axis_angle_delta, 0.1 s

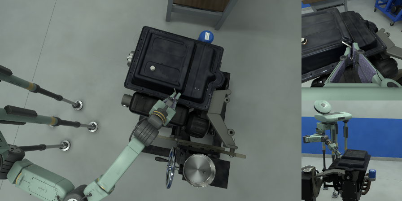R 399 729 1020, -25 77 -59, 95 31 -1, 4. Camera 476 552 1885, -14 9 -99, 56 83 0

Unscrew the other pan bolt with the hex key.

position: 0.2 0.2 0.0; rotation: 0.03 -0.02 1.00 15.3; gripper: 0.0
